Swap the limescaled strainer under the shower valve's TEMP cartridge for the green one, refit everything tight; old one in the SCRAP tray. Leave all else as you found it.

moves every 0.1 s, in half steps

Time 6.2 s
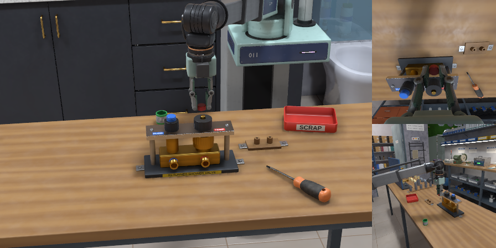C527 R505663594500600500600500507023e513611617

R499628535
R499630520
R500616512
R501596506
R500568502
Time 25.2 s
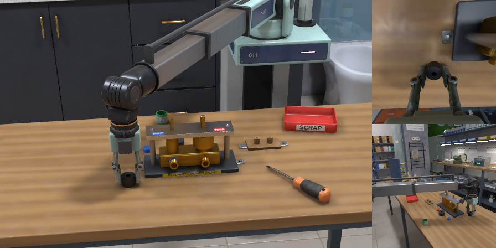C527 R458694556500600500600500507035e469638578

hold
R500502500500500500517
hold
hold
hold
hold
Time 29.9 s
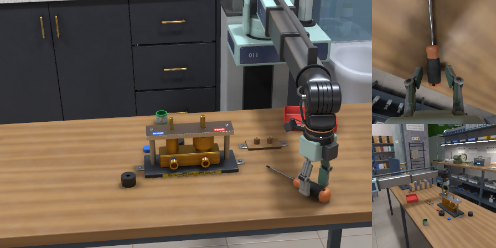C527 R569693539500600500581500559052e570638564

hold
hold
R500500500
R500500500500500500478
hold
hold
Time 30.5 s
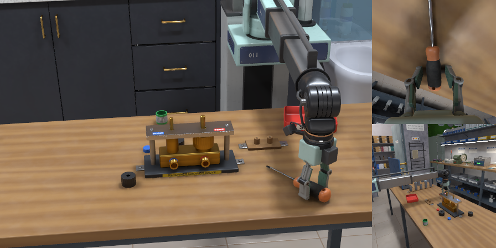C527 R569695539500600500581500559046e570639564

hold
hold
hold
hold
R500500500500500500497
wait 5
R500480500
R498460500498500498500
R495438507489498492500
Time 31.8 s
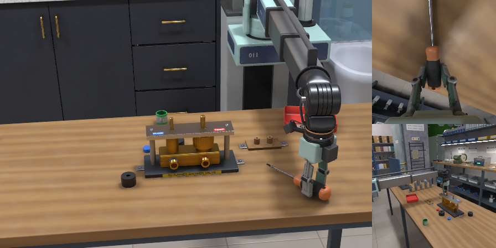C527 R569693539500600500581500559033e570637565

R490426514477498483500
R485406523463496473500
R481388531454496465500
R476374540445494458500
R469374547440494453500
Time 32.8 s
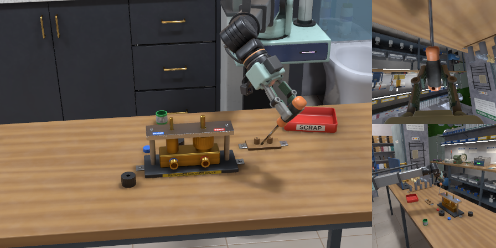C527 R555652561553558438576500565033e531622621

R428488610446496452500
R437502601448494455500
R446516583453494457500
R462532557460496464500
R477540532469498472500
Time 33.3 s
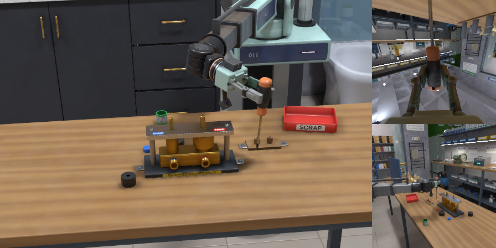C527 R542653582567511427574500568033e514646646

R492540511481498483500
R498532502
R502526500
R502524502
R502516500
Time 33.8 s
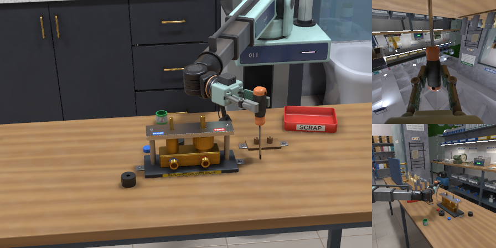C527 R541660583568500427573500568033e513658647

R500508500
hold
hold
R498508502507500507500
R493508507512500510500
R490510512517500516500
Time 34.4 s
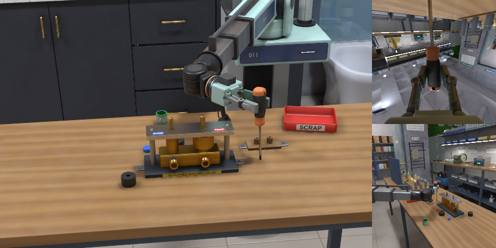C527 R541660584568502427573500568033e512657648

R486510512519500519500
R484512515522500521500
R482512515526502522500
R484512515528502526500
R486510514533500529500
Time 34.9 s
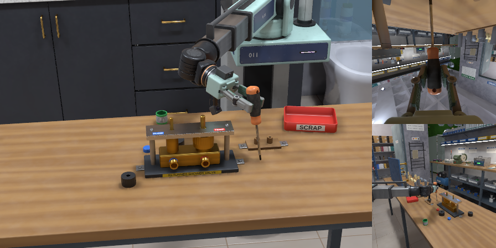C527 R537661587566524429573500568032e511648650

R491508509538500535500
R496508503542500538500
R500506498545500542500
R500506498545500543500
R500506498547500543500
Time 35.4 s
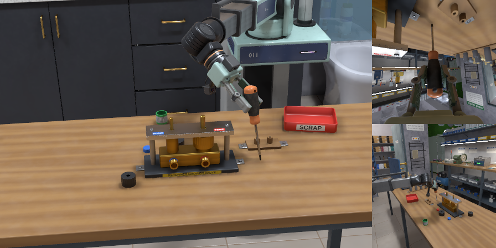C527 R536662589555560442573500569032e515630644

R500506498545502542500
R500504498545502540500
R500504498542502538500
R500504498540500536500
R500506498536500533500
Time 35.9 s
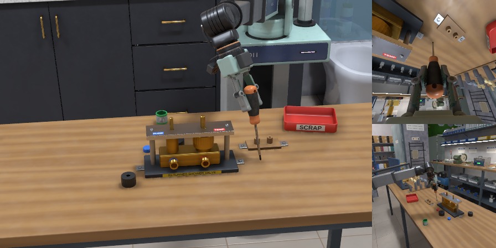C527 R536661589533588465573500568031e525616631

R500506498531500530500
R500506498526500526500
R500504498519500517500
hold
hold
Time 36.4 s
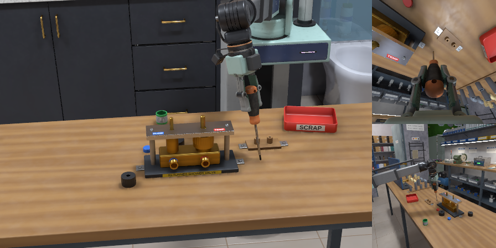C527 R536662588519596481573500568031e532612623

hold
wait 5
R500504498500502502490
R500504498500502502490
R500504498500500500490
R500504500500500500500
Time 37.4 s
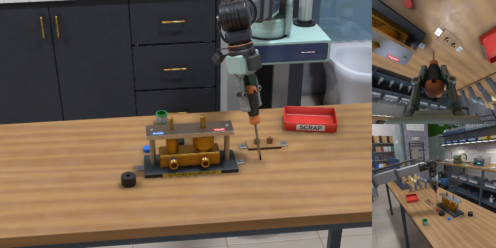C527 R536662588518597481573500568031e532612622

hold
hold
R500494498500508502500
R500474498502524502500
R498454498504552501500
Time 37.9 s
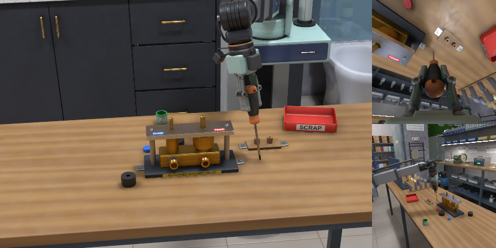C527 R536661588516597481576500565030e533611623

R496438499507588503500
R495434497509614503500
R493436497509628503500
R491438497510634500500
R489442496510634498500
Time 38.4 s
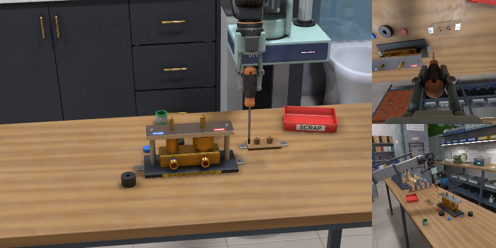C527 R535647588498598481599500489030e541598622

R489446494510634496500
R487450494507634495500
R487454492507636493500
R484454490505636491500
R478454487505634491500
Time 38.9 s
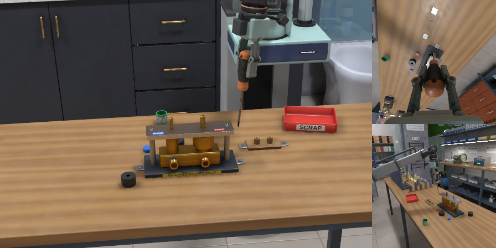C527 R532636586490599495543500410030e542588613

R471454482502634490500
R464456477500634490500
R457462472498634490500
R455472469497628492500
R457484468495618493500
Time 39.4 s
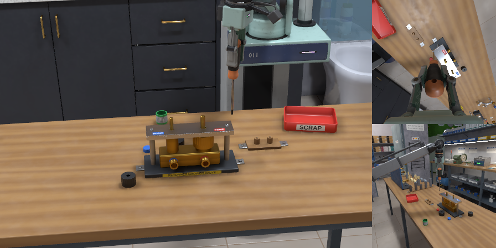C527 R524627581497600503446500416030e532579603

R463498473495600495500
R475508484495578497500
R489512492496552499500
R496508499498528500500
hold
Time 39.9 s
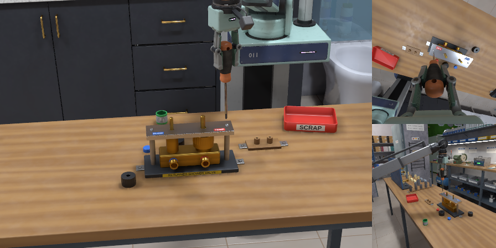C527 R519628578500600500410500456030e525579600

R500502500
hold
hold
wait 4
R500504502
R503510504
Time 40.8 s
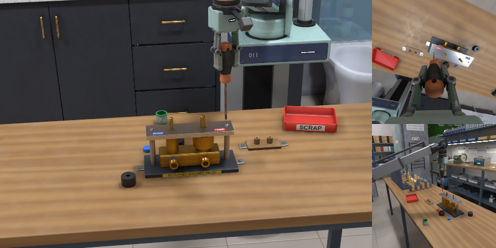C527 R519628578500600500410500457030e525580600

R503514504
R503516504
R500514502
R500512500
R500510500
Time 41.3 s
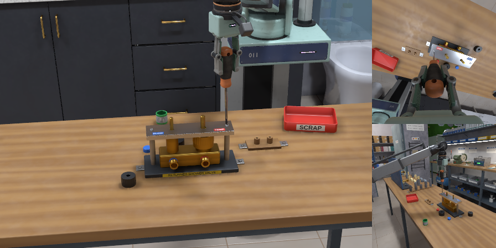C527 R520631578500600500410500457030e526583601

R500508500
R500508500
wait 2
R500490500
R500476500500494500500
R500472500500458500500
R500482500500416500500
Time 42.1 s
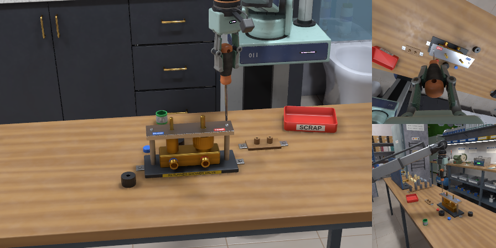C527 R520629578500600500413500451030e526580601

R499494496500384500500
R501498496500374500500
R502498498500372500500
R502500498500370500500
R502500500500370500500
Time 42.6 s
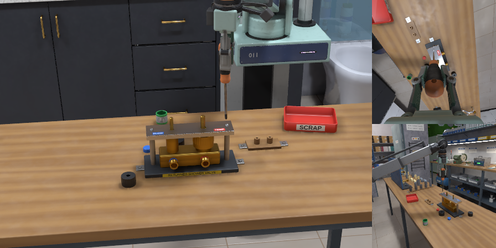C527 R520628578500600500486500401030e526580600

R502500500500378500500
R502500500500414500500
hold
hold
R500500500500496500500
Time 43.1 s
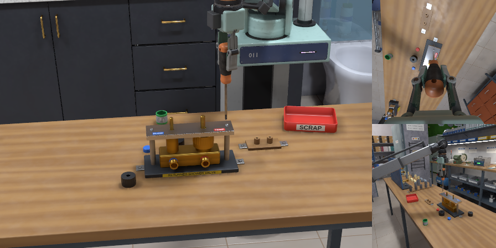C527 R520628578500600500542500409030e526580600

hold
hold
hold
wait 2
R500498500500544500500
R498498500500588500500
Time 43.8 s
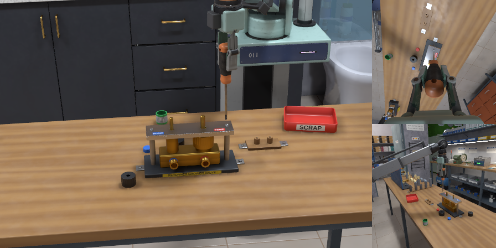C527 R520628578500600500537500407030e526580600

R498498502500618500500
R498500502500626500500
R498500502500628500500
R500500502500630500500
R500500502500630500500
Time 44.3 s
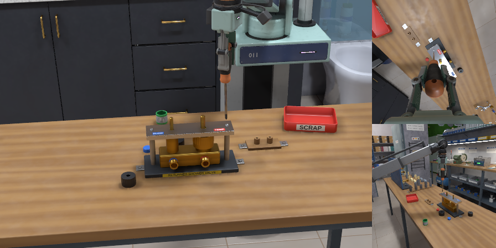C527 R520628578500600500448500415030e526580601

R500500502500622500500
R500500502500586500500
R500500500500544500500
hold
hold
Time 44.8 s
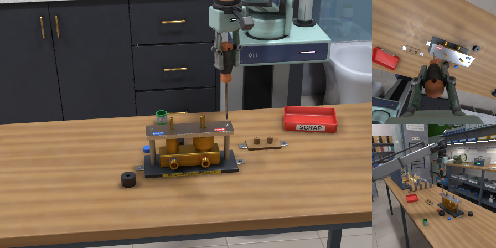C527 R520628578500600500410500457030e526580601

hold
R500504500
R500510500
R500514500
R500514500500502500500
R500512502
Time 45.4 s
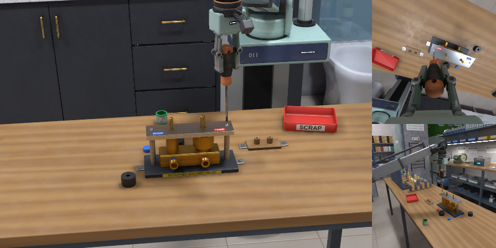C527 R520630578500600500410500457030e526582601

R500512502
R500510500
R500510500
hold
hold
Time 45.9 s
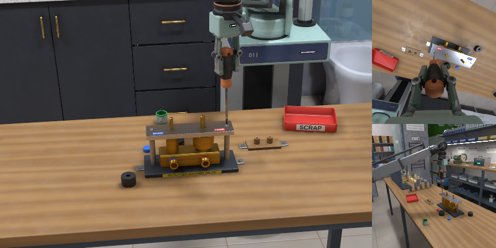C527 R520632578500600500409500458030e526583601

R500508498500450500500
R500508498500400500500
R500508498500364500500
R500508498500356500500
R500504500500352502500
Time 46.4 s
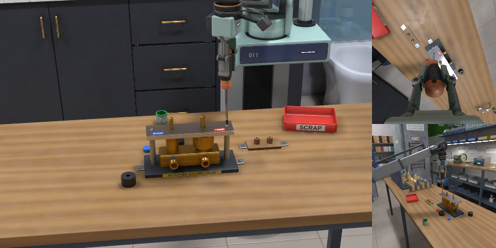C527 R520632578501600499466499406030e526583601

R500504498502352502500
R500504498500352502500
R500504500500352502500
R500502500500352502500
R500502500500352502500
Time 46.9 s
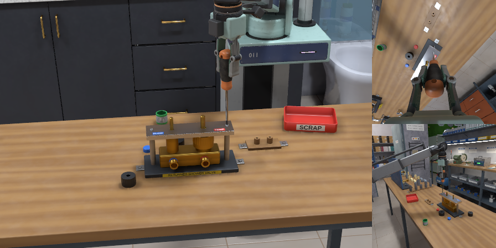C527 R520632578501600500561500421030e526584601

R500502500500352502500
R500502500498352500500
R500502500498352500500
R500502500498352500500
R502502500498354500500
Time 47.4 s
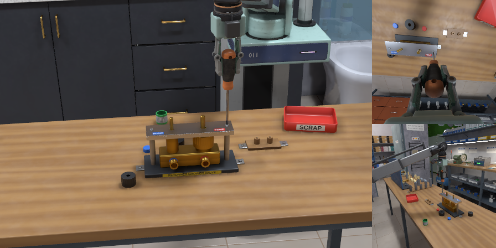C527 R520632578501600501598499519030e526584601

R502502502498354500500
R502502502498352500500
R500502502498352500500
R500502500500352500500
R500502500500352498500
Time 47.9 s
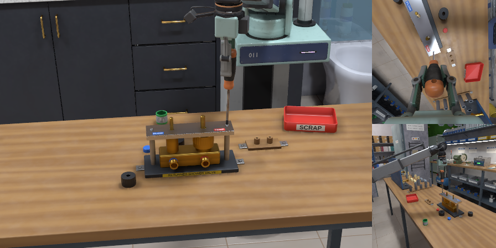C527 R520632579499600500516500599030e527584601

R500502500500352498500
R500502500500360498500
R500498502500402498500
R500492500500456498500
R502492502500530498500
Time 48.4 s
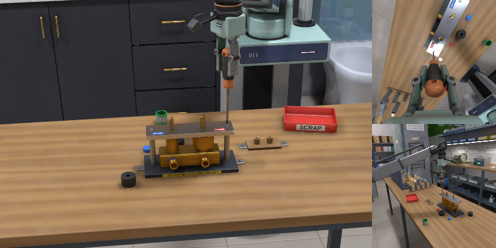C527 R520632579500600500445500584030e526583602

R502492500500588498500
R502498500500626500500
R502500498502638500500
R502500500502640500500
R502500498500640500500
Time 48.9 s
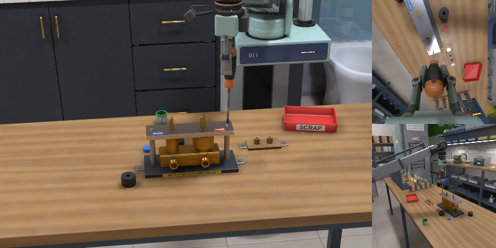C527 R521631578500600500535500594030e526583601

R500498498500642500500
R500498498500642500500
R500500498500642500500
R500500498500642500500
R500500498500642500500
